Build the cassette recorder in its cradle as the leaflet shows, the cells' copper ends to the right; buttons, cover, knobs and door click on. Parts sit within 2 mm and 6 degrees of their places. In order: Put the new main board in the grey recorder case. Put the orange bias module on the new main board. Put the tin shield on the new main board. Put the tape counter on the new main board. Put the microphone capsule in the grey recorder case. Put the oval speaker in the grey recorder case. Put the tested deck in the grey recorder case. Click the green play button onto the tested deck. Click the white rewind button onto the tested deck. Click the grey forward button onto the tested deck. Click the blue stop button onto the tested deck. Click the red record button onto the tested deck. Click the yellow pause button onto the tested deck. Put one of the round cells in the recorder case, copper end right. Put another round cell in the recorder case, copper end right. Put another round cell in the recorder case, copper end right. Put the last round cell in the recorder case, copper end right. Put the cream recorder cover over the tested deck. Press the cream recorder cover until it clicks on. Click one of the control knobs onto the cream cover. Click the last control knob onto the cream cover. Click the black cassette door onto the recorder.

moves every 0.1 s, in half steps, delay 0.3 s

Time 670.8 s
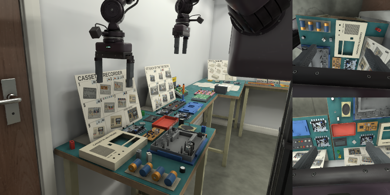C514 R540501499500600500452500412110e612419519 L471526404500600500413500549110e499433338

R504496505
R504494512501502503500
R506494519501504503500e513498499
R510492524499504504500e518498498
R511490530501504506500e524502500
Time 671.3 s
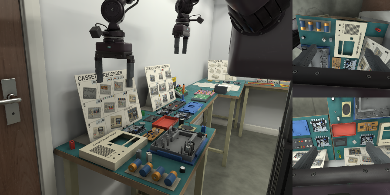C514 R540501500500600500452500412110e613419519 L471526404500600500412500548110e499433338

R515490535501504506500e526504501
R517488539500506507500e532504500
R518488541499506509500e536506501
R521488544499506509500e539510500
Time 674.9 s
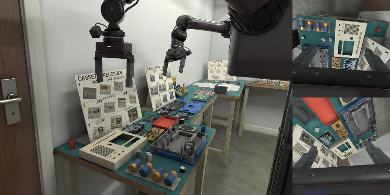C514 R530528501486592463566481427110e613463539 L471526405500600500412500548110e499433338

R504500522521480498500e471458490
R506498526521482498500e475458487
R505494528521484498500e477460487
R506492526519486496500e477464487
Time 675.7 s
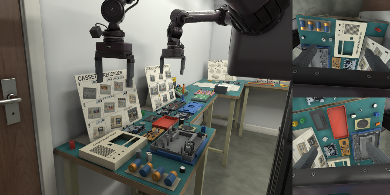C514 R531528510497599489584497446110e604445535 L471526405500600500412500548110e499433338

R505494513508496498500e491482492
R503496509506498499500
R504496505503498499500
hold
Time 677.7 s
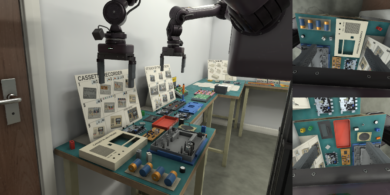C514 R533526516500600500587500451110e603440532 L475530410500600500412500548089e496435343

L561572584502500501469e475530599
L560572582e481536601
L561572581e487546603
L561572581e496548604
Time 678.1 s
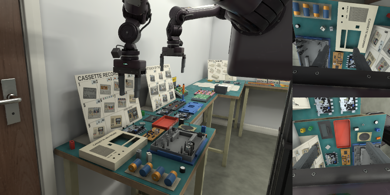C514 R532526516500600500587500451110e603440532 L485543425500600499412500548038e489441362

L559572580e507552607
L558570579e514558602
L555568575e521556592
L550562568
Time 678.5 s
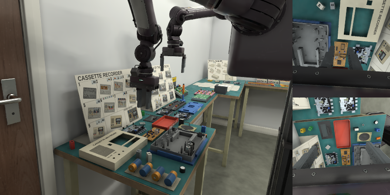C514 R533526516500600500587500451110e603440532 L499560444500600500412500548029e489452385

L536548547
L521534526
L506518509
L501504498501500498500
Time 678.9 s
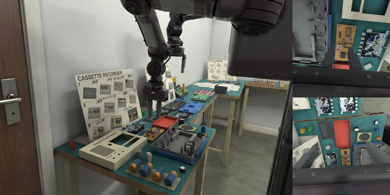C514 R533526516500600500587500451110e603440532 L510575460500600500412500548029e494463402

L501498496
hold
L501498498
hold
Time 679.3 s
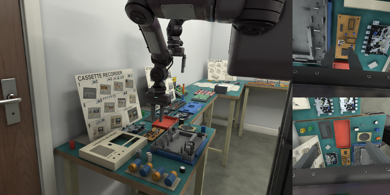C514 R533526516500600500587500452110e603440532 L511578462500600500412500548029e494465404

hold
L501496496
hold
hold
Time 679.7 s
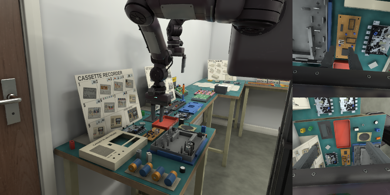C514 R533526516500600500587500451110e603440532 L512578463500600500412500548029e494465404

hold
L501526496
L499552494499502502500
L499554494
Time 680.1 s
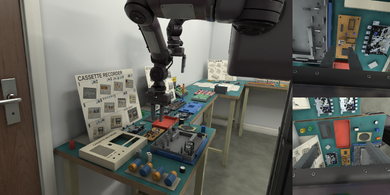C514 R533526516500600500587500451110e603440532 L511578462500600500412500548029e494465404

L501544496e509526511
L501534496
L499522497
L502510497
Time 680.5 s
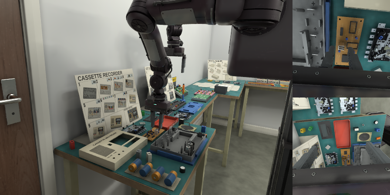C514 R533526516500600500587500451110e603440532 L511590462500600499413500549029e496472406

L501502498
hold
hold
R501498498502500501460 L502498497502500501471
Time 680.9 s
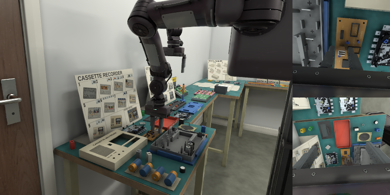C514 R533526516500600500587500451110e603440532 L511592462500600499413500549029e496474407

R502498497502500501460
R502498497500500500460
hold
hold
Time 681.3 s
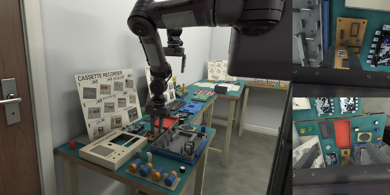C514 R533526516500600500587500452110e603440532 L511592462499600500413499549029e496474407

R501498496500500500460
R501498496500500500460
R501498496500500500460
R501498498500500500466
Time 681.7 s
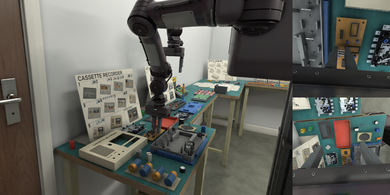C514 R533526516500600500587500451069e603440532 L511592462499600500413499549014e496474407

hold
hold
hold
R502500494500498500500 L499496497
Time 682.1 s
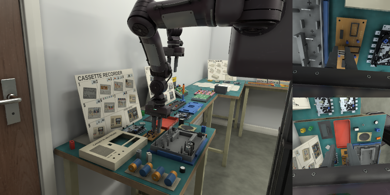C514 R533526516500600500587500451020e603440532 L511592462499600500413499549014e496474407

R509508487502490501500 L499480497
R518518474502480501500 L505460493
R531538458500462500500 L523442474
R543558442500446500500e498512506 L542434454e486454468
R550570430500436500500e492514504 L562450431e484464467
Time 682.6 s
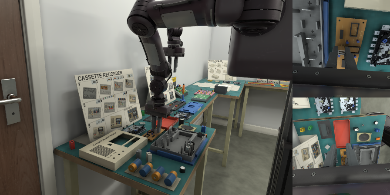C514 R534527515500600500590500456020e604441533 L511589462499600500413499549014e495471405

R554576425500430500500e484520506 L578472415499498497500e486482468
R554580425500428500500e476538510 L581490410e488498475
R554580425500428500500e471556514 L574498417e493506485
R554580425500428500500e465570512 L556514437
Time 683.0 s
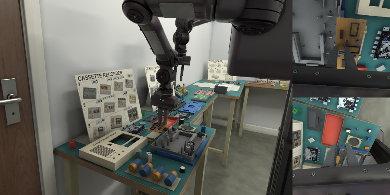C514 R543541502500600500600500497020e603445534 L522578450499600500413499549014e491463398

R554578428500428500500e458572505 L536528462
R556580427500428500500e456578501 L517536483
R554578425499428502500e449576494 L505534493
R549574429499432502500e452578489 L501526496
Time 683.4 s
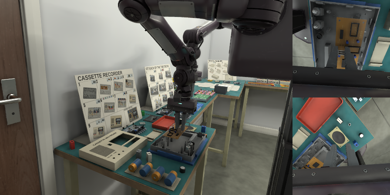C514 R557561484501600501583499556020e595459536 L537580434500600500412500548014e490467397

R545566439500440500500e454572483 L501518498
R535552453500458500500e465556483 L501512498
R518536474499476502500e489540488
R508518488499490502500e503522495
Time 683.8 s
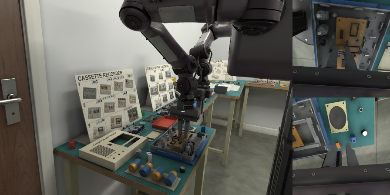C514 R566576471500600500549500587020e584476533 L537586434500600500412500548014e491471398

Re506510499
hold
R501498498
R499502497500500500500 L499498497
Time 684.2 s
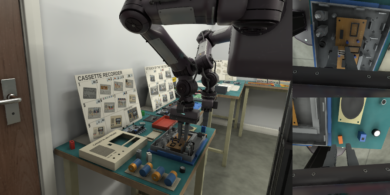C514 R570583466500600500534500594020e582482532 L537587434500600500412500548014e491472398

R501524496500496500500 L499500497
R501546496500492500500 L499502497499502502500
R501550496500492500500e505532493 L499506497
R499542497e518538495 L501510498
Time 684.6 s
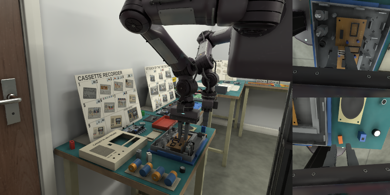C514 R570584466499600500533500594020e582483532 L537587434500600500412500548014e491472398

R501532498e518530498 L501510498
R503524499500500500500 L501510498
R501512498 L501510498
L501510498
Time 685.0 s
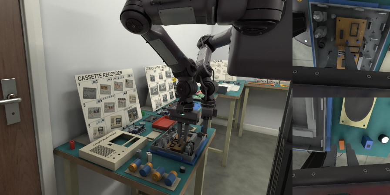C514 R570595466500600500529500596020e585490531 L537589434499600499413500549014e491473399

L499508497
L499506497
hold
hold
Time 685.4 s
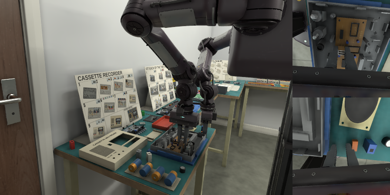C514 R570597466500600500529500596020e585491531 L537591434500600499413500549014e492474399

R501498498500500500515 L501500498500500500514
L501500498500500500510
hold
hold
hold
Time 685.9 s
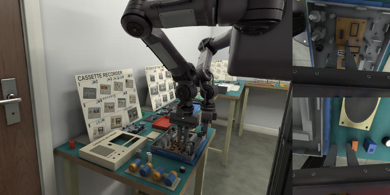C514 R570596466500600500529500596024e585491531 L537591434499600500413500549014e492475399

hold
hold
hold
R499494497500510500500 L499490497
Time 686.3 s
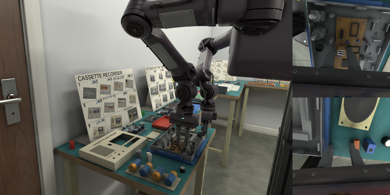C514 R570596466500600500529500596035e585491531 L537591434499600500413500549024e492475399

R500484500500528500500 L499474497
R501474503500552500500 L487458494500516500500
R503474507500572500500 L466450489500546500500
R503476509502582501500 L445456484500570500500e481452450
R503476509501586498500 L430468481500582500500e476476430
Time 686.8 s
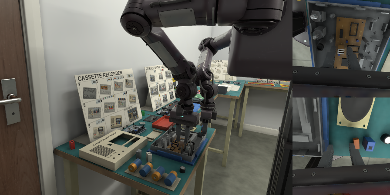C514 R570593467500600499549501587035e587491532 L536586434499600500415500553024e491471398

R502476511501588498500 L423478478500588500500e475492417
R502476511501586498500 L419484476500590500500e481500421
R504478512500586500500 L421486477500590500500e486502425
R504478512500586500500 L423488478500590500500e490504427
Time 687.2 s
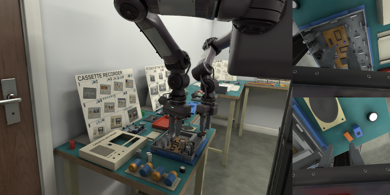C514 R570589469500600500588500548035e594490534 L524579431499600500452500588024e486464383

R505482511500578500500 L421488477500590500500e496508439
R503490509500564500500e511494502 L421490477500590500500e495504448
R503496507501542498500e506496502 L420488479500590500500e503498456
R501498503500518500500 L420488479499590502500e501496467
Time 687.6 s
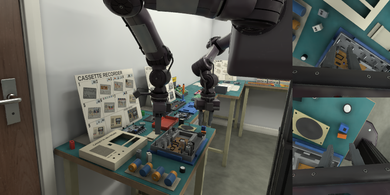C514 R571584472500600499599500485035e600489536 L506576426500600500517500598024e484464368

L422490480501590503500e502498472
L423488481502588501500
L435492482500574500500
L453502487500552500500e500506493
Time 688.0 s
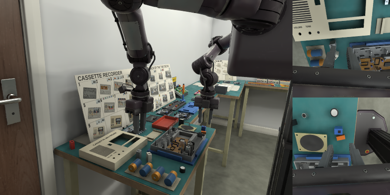C514 R571583473500600500591500460035e601488536 L488574421500600500576500566024e484464359

L474506492500530500500e499516494
L492504494499512502500e499508502
Le499504502
hold
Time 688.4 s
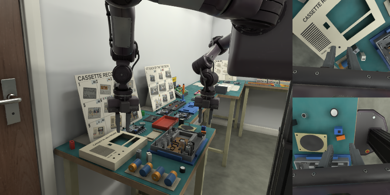C514 R571583473500600499592500460035e601489536 L475574418500600500597500523024e484463356

L503498499
R503506499502496501500
R503518502502490501500
R504528505500486500500
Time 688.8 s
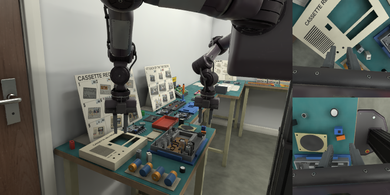C514 R571583473500600499592500460035e601488536 L475574418500600500598500520024e484464356

R503534507500482500500
R504536505500486500500
R503536502500494500500
R503532499500498500500
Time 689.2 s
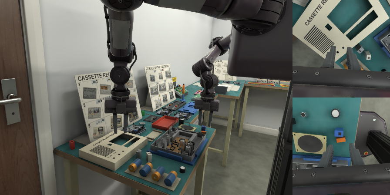C514 R571588474500600500595500468035e602490536 L474574418500600500598500520024e484464356

R501524498
R501516498
hold
hold
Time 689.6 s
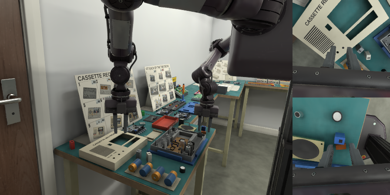C514 R572596475500600500596500473035e602493535 L474574418500600500598500520024e484464356

hold
R502498501500500500465 L501498498500500500520
hold
hold
hold
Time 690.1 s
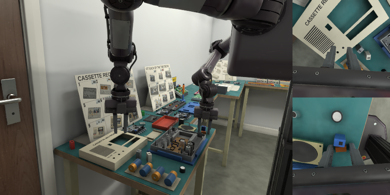C514 R572597475500600500596500473035e603494535 L474574418500600500598500520024e484464356

hold
hold
R501492498 L506498509503500499500
R502476497500502500500 L511498527504500501500
